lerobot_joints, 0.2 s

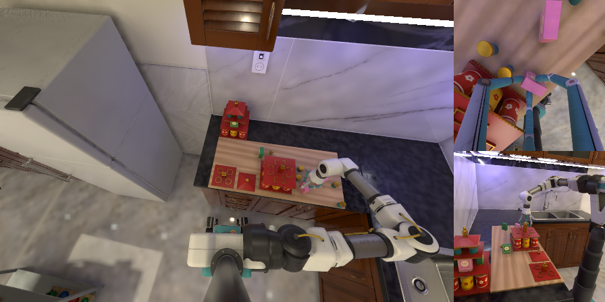R joints 62 91 -85 102 -95 67 8, 358 -491 77, 0 0 -100, -100 -7 0, 32, tips 0 -21 199, 19 11 199, -20 12 199. Torso joints 481. Base. Camera 39 -11 1136, 46 2 -89, 2 -100 -1
{"j1.pos": 62.2, "j2.pos": 90.9, "j3.pos": -85.1, "j4.pos": 102.1, "j5.pos": -95.0, "j6.pos": 67.5, "j7.pos": 8.4, "grip.pos": 18, "thumb_x.pos": 0.0, "thumb_y.pos": -21.2, "thumb_z.pos": 199.4, "index_x.pos": 19.5, "index_y.pos": 10.9, "index_z.pos": 198.9, "middle_x.pos": -20.0, "middle_y.pos": 11.6, "middle_z.pos": 199.2, "t1.pos": 480.8, "forward.pos": 0.0, "left.pos": 0.0, "turn_left.pos": 0.0}

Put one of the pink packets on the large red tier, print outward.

{"j1.pos": 62.2, "j2.pos": 90.9, "j3.pos": -85.1, "j4.pos": 102.1, "j5.pos": -95.0, "j6.pos": 67.5, "j7.pos": 8.4, "grip.pos": 16, "thumb_x.pos": 0.0, "thumb_y.pos": -21.8, "thumb_z.pos": 199.9, "index_x.pos": 16.5, "index_y.pos": 8.9, "index_z.pos": 198.9, "middle_x.pos": -18.5, "middle_y.pos": 10.6, "middle_z.pos": 199.2, "t1.pos": 480.8, "forward.pos": 0.0, "left.pos": -0.1, "turn_left.pos": 0.0}
